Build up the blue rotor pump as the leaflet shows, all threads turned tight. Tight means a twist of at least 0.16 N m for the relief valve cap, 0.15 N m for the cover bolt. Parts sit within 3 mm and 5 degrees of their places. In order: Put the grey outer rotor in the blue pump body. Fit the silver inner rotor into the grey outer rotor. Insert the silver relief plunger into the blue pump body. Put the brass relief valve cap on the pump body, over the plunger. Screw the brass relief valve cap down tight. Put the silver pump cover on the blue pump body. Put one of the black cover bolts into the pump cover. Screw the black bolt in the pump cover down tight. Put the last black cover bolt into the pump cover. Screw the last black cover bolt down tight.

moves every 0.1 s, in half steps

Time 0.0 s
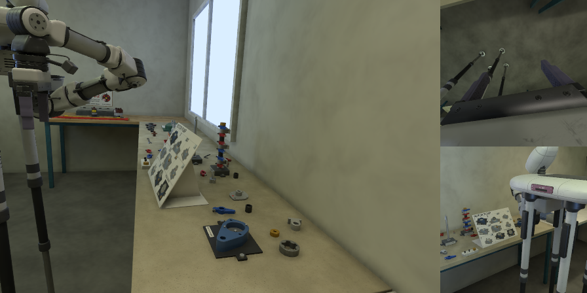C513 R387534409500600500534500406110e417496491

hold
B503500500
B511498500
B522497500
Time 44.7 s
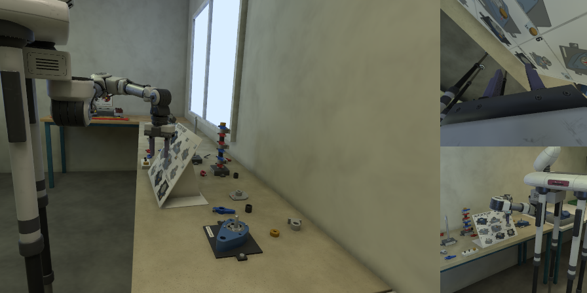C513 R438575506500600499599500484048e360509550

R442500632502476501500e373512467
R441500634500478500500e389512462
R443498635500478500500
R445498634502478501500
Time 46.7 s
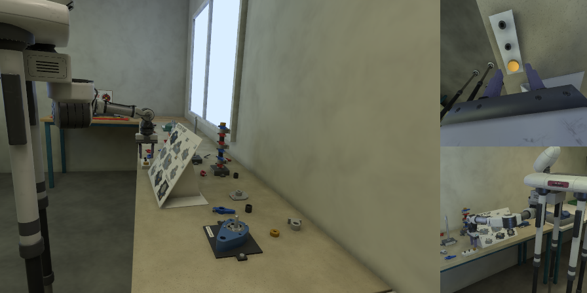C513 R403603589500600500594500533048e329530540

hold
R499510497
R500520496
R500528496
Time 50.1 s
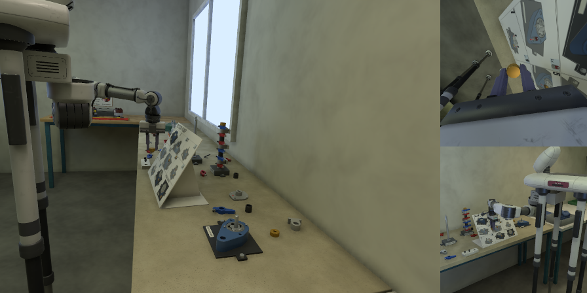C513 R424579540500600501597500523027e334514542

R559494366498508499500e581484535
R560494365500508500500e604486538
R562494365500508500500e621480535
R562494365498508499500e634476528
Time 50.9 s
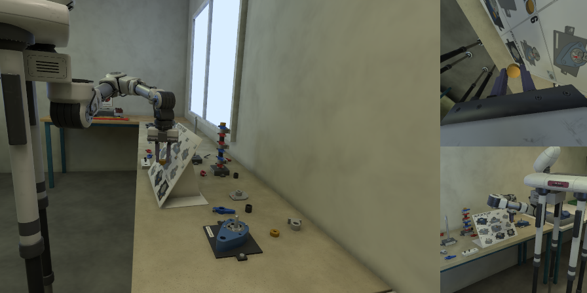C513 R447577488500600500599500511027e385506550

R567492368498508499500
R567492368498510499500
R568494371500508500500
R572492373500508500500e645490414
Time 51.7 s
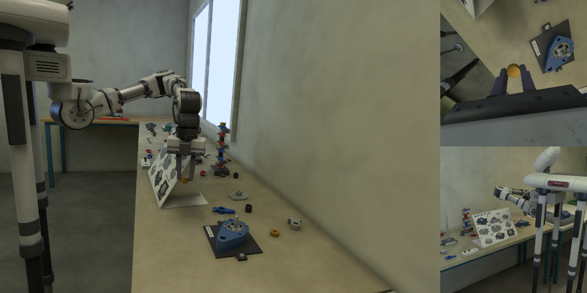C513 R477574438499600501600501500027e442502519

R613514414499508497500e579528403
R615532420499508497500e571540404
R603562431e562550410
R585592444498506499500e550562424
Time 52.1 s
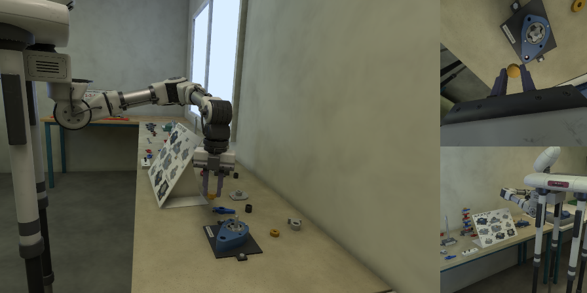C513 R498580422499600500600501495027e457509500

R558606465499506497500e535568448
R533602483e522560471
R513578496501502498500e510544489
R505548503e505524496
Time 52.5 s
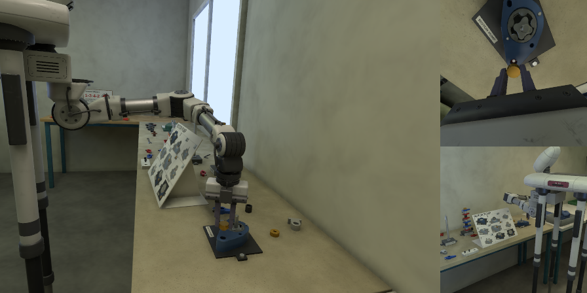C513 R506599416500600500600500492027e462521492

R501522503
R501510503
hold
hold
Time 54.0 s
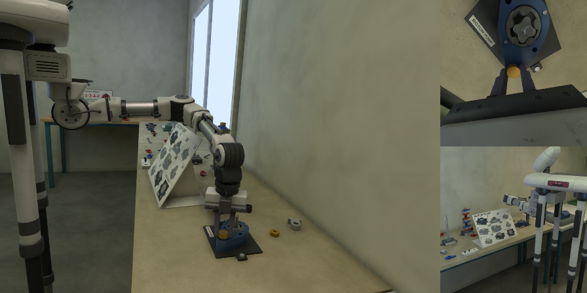C513 R506605417500600500600500492027e463524493

R500502500500550500500e500502500
R500504500500598500500
R500504500500626500500e500506500
R499504502500628500500
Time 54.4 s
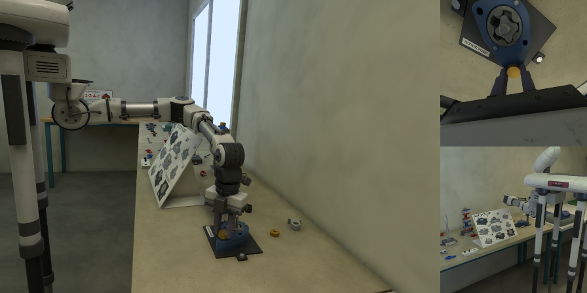C513 R506605417500600500582500443027e463525493

R499504502500630500500e499506502
R499504502500630500500
R499504502500630500500e502506501
R498504504502624501500
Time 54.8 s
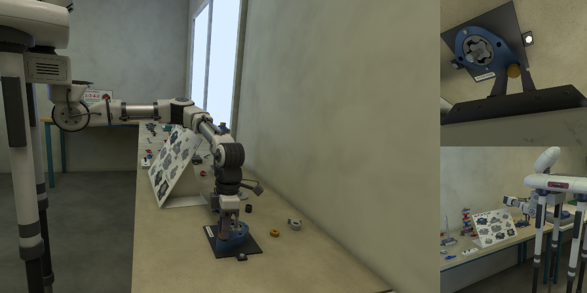C513 R506605417500600500509500400027e463527493

R498504504502596501500
R498504504500566500500e500502500
R498504504502548501500
R498502504502544501500
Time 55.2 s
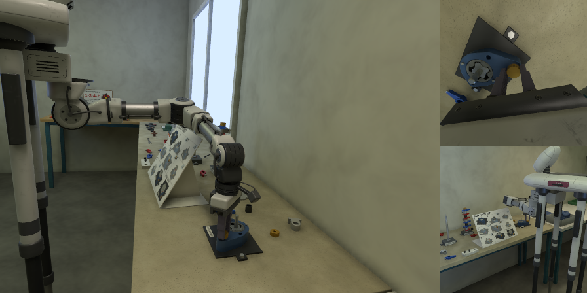C513 R506605417500600500457500410027e463527493

R498502504502544501500
R498502504502548501500
R500504504502576501500e500502500
R500504504502606501500
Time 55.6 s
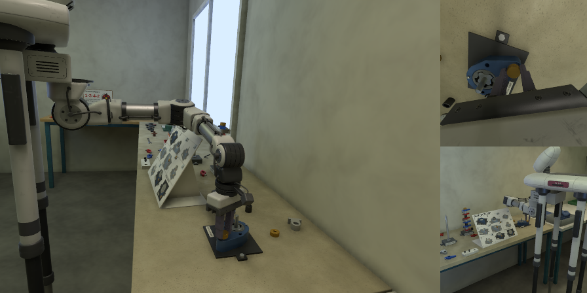C513 R506605417500600500428500431027e463528493

R500504504502624501500e499502502
R502504505502628501500
R502504505503628499500e500502500
R502504505501628498500e498500504
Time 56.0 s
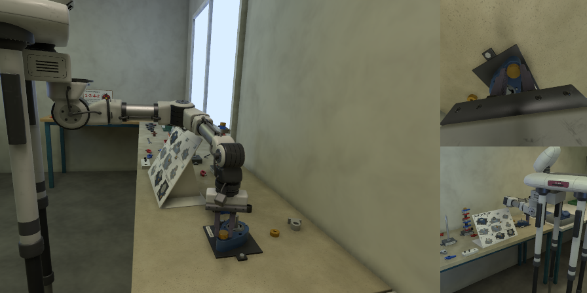C513 R506605417500600500400500509027e463529493

R502504505500630500500
R503504504500630500500e499502502
R503504504501628498500
R503504504501628498500e501498498
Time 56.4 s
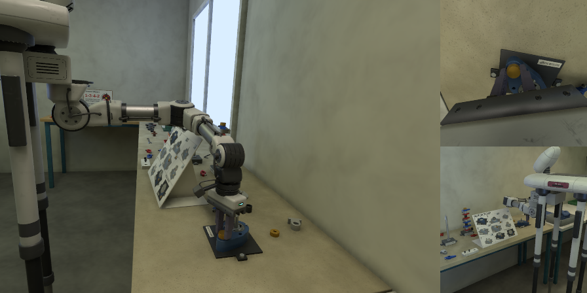C513 R506605417500600500444500583027e462529493

R503504504501630498500
R504504502500630500500e500502500
R504504502500628500500
R504504502500620500500e500500500
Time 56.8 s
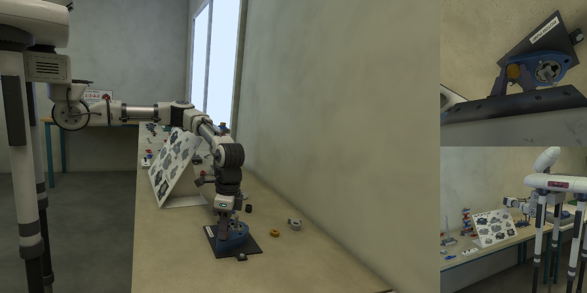C513 R506605417500600500528500596027e462530494

R504504502501580498500
R504504502501536498500
hold
hold
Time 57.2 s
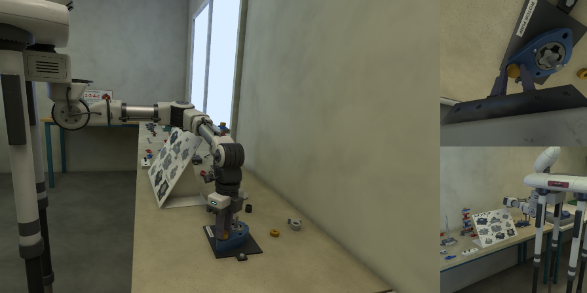C513 R506605417500600500560500580027e463530494

R500500500500500500500
hold
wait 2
R500500500500500500510
R500500500500500500507
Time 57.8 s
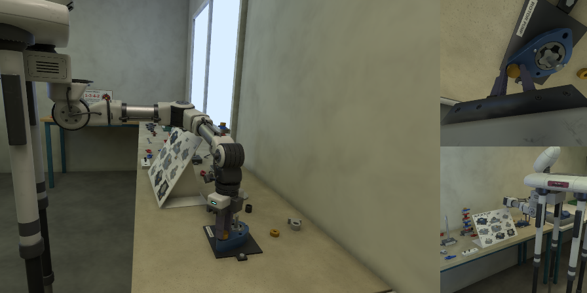C513 R506605417500600500560500580027e462530494

hold
hold
hold
hold
R500500500500496500500
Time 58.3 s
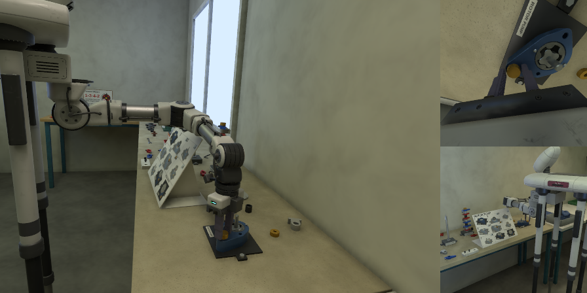C513 R506605417500600500560500580034e462530494

R502502501500460500500
R504502502500414500500e500500500
R504502502500382500500
R502502501500374500500
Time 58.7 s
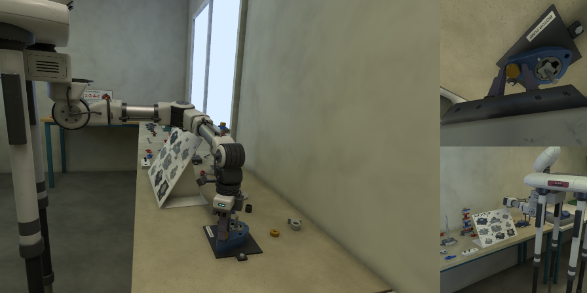C513 R507605417500600500515500599034e462530494

R498502499500374500500
R500500500501372498500
R499500502501372498500
R499500502500372500500
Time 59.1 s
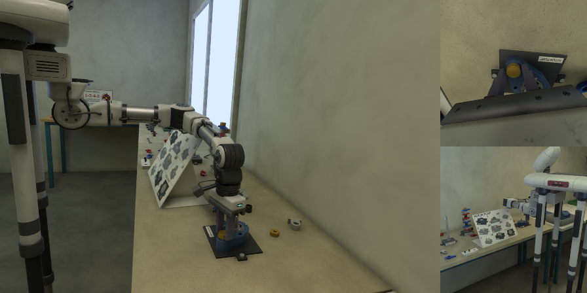C513 R507606417501600500434500575034e462532494

R500500500500372500500
R500500500500372500500
R500500500500374500500
R500500500500374500500
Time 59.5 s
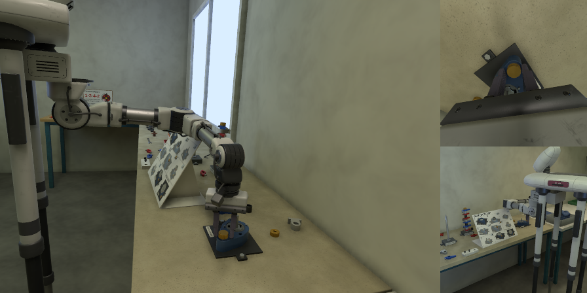C513 R507606417500600500400500498034e462536494

R500500500500372500500
R500500500500372500500
R500500500500372500500
R498500499500372500500
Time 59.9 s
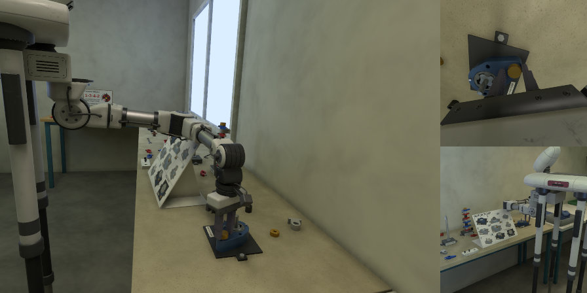C513 R507605417500600500438500422034e462539494

R500500500500372500500
R500500500500372500500
R500500500500372500500
R500500500500374500500
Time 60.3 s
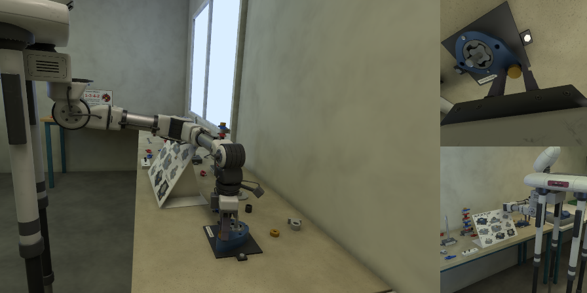C513 R507605417500600500521500402034e461544494

R500500500500374500500
R500500500500372500500e509408500
R500500500500372500500
R503494504501372498500e508354484
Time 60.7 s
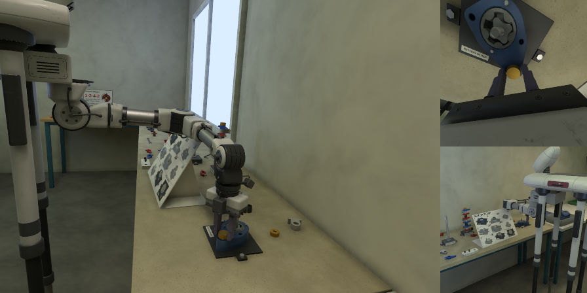C513 R507605417500600500588500452034e462534494

R498500499498410499500
R504496502500458500500
R497504501499490502500
hold
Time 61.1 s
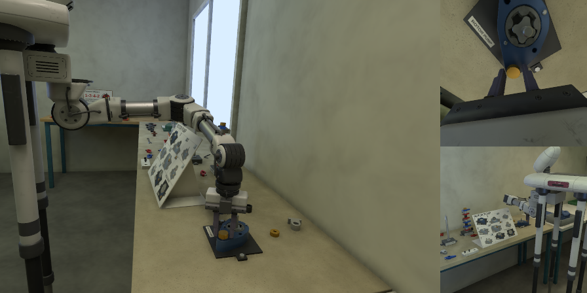C513 R506606417500600500600500491034e463524492

hold
R500498500500502500466
hold
R500500500500500500500
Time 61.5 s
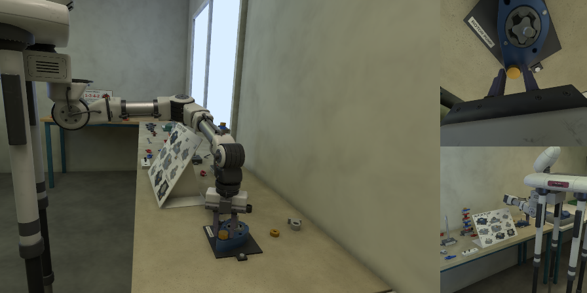C513 R506606417500600500600500490034e463524492

hold
hold
hold
R503500499500518500500
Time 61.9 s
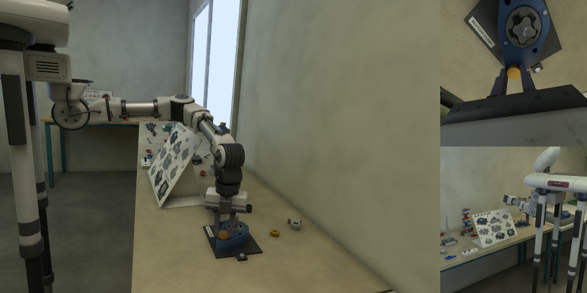C513 R506606417500600500600500491027e463524493

R501500498500562500500e499502502
R501500498500604500500
R500500500500624500500e501502498
R500500500500628500500
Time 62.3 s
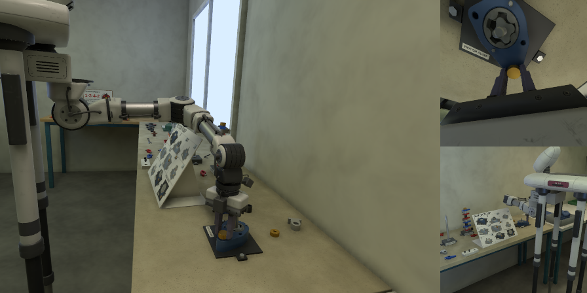C513 R506606417500600500578500437027e463525493

R500500500500628500500e500504500
R500500500500616500500
R499500502500586500500
R499500502500558500500e500500500
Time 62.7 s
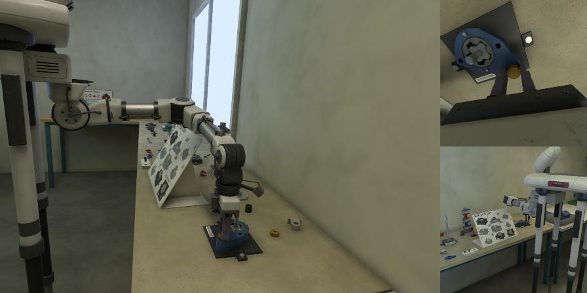C513 R507606417500600500517500402027e463527493

R499500502500544500500
R498500504500542500500
R498500504500542500500
R498500504500554500500
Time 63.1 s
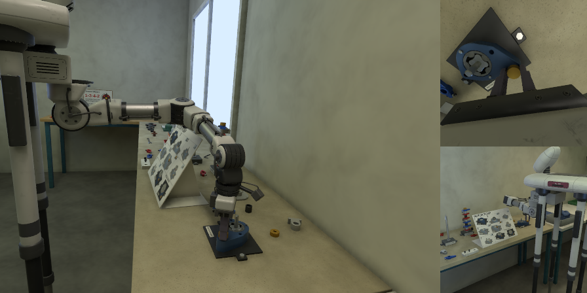C513 R507606417500600500486500401027e463527493

R498500504500584500500e500500500
R498500504502612501500
R498500504502624501500e500500500
R499500506502626501500
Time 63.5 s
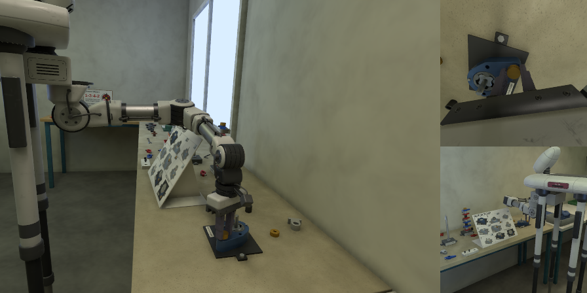C513 R507606417500600500431500427027e463528493

R499500506502626501500e500500500
R499500506502616501500
R501500507502586501500
R501500507502558501500e501500503
